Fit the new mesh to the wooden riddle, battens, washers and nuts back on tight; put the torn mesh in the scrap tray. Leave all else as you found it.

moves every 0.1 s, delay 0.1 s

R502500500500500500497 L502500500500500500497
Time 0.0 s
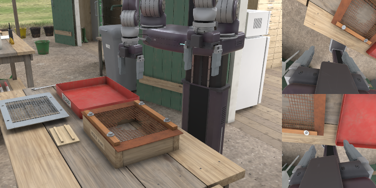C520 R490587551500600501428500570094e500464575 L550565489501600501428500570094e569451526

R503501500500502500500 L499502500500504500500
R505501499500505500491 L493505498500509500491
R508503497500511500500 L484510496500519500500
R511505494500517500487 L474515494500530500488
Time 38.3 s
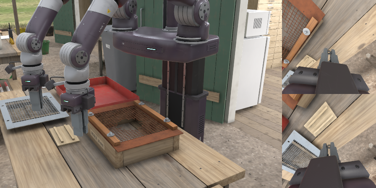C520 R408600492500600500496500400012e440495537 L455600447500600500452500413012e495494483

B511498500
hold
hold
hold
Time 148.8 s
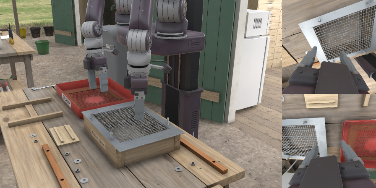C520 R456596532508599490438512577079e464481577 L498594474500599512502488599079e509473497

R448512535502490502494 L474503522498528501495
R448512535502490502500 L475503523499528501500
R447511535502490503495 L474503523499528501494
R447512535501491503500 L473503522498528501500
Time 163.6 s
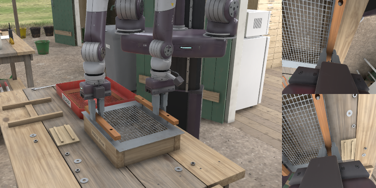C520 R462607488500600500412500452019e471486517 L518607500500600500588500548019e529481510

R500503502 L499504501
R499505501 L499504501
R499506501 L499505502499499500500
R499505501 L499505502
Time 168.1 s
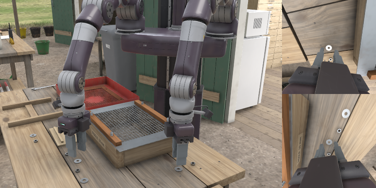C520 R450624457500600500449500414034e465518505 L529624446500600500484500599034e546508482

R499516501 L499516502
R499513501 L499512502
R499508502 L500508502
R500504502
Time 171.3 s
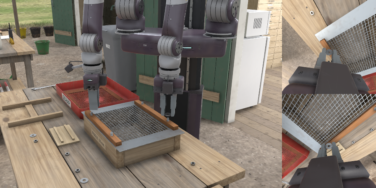C520 R459602500500600500496500400021e468479524 L524601484500600499402500520022e538478503

L500499502500500500500
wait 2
L499500501
R499500501
R498501501 L499501502
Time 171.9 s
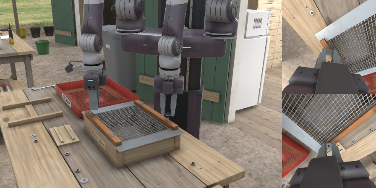C520 R459602500500600500497500400021e468479524 L524601485500600500402500520022e539478503

R497501501 L500502504
R496502502 L500503505
R495503502 L500503505
R495503502 L500503505
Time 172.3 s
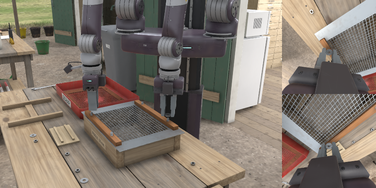C520 R458603500500600500497500400021e467479524 L524602485500600500402500520022e538478503

R495503501 L500504505
R495503501 L500504505
R496503501 L500504505
R497504502 L500504504
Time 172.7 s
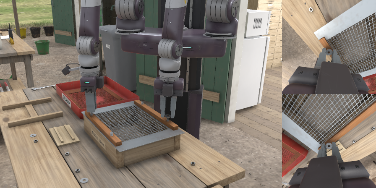C520 R456604500500600500497500400021e465481524 L524604487500600500402500520022e537480503

R498505502 L500504503
R498505501 L499504502
R499505501 L499505501
R499505501 L499505501
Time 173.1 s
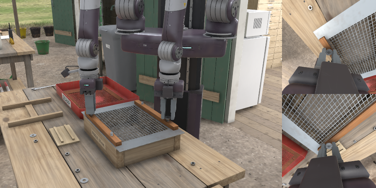C520 R455606500500600500497500400021e465483523 L524606488500600500402500520022e537481503

R500505502 L499505501
R500504501 L499504501
R499503501 L500503501
R499502501
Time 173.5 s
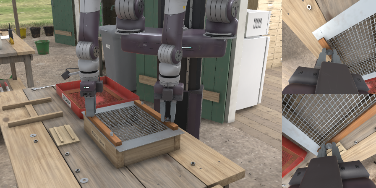C520 R455608500500600500497500400021e464484522 L524608487500600500402500520022e536483502

hold
L499501502
hold
hold
R499500501500500500513 L500501501500500500513
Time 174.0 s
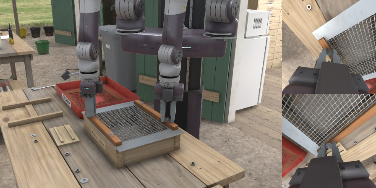C520 R455609500500600500497500400021e464485522 L524609487500600500402500520021e536483502

hold
L499500501
hold
R500499501
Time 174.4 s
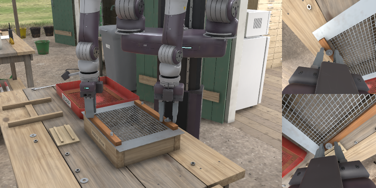C520 R455609500500600500497500400035e464485522 L524609487500600500402500520035e536483502

R500495502 L499494502500498500500
R499489502500499499500 L499485502500496500500
R498481500500497500500 L500473500500493500500
R498476498500496500500 L502466497500489500500
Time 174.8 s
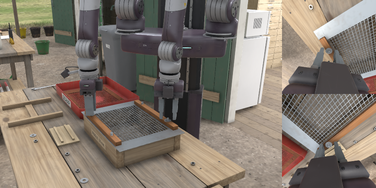C520 R455606500500600500498500400034e464483523 L524605487500600500401500516034e537481503

R495481490500492500500 L506469490500483500500
R490491481500489500492 L510479480500476500492
R484508470500484500500 L515495468500468500500
R479522461500481500500 L519511459501462500500
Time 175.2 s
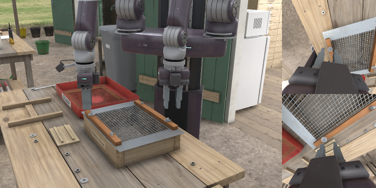C520 R453599494500600500511500401026e465479524 L528594481499600499401499487026e543472504

R477532457500480500500 L521521454500459500500
R477535456500479500500 L523525453500459499500
R480532461499481500500 L521530459500462499500
R484527469498485501500 L517534467499467500500
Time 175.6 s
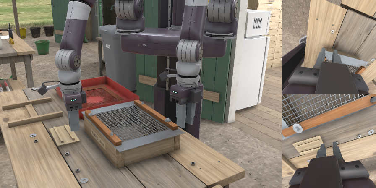C520 R443613475501600501540501408026e460495514 L536603462500600501424500435026e549481492

R489521479498490501500 L512537478498475500500
R493515488499493500500 L507537487498483500500
R496509495 L503530496499490500500
R498505499 L500520500499495500500
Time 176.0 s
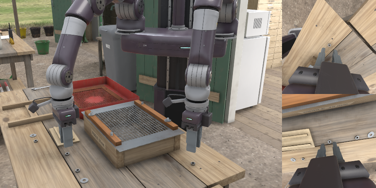C520 R440621467501600501552500414026e458509510 L541618453500600500449500414026e553496483

L499510502
L499503502
hold
hold
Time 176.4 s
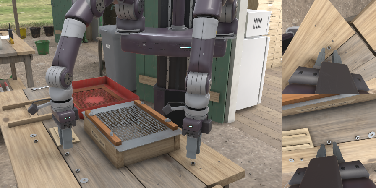C520 R439622467500600500552500414026e457511510 L541622453500600500452500412026e552501482

R500503502 L499502501
R500507502 L500506501
R500513501 L500512501
R500516501 L500515501
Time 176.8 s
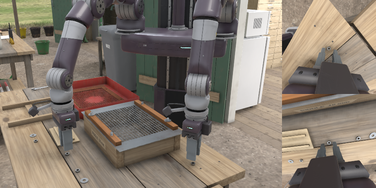C520 R440625467501600500552500414026e457514509 L541625453500600500452500412026e552503481

R499516502 L500515501
R499512502499500501500 L500512501
R499508501 L500507501
R500503501 L499503501
